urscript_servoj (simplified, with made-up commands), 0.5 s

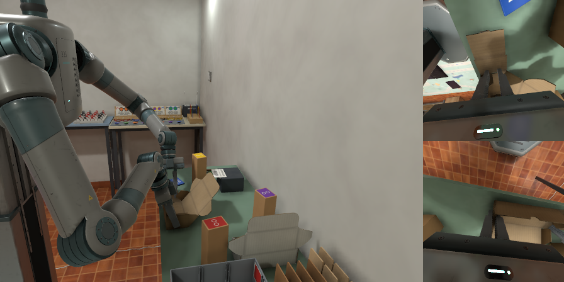R joints 22 25 -66 117 14 -93 67, 443 -61 26, 31 2 -95, -4 100 0, 7. L joints 42 47 -84 110 61 -47 -27, 442 137 23, 2 -50 -87, 100 4 1, 24. Torso joints 885. Base. Camera 381 -886 619, 21 93 -31, 98 -21 3
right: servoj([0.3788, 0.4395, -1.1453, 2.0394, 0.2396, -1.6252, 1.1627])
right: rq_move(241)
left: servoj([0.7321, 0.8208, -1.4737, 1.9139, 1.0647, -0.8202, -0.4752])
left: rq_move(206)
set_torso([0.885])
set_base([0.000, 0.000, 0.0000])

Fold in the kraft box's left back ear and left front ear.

right: servoj([0.3792, 0.4385, -1.1439, 2.0361, 0.2450, -1.6232, 1.1617])
right: rq_move(247)
left: servoj([0.7313, 0.7787, -1.4705, 1.9109, 1.0351, -0.8426, -0.4371])
left: rq_move(170)
set_base([0.000, 0.000, -0.0001])
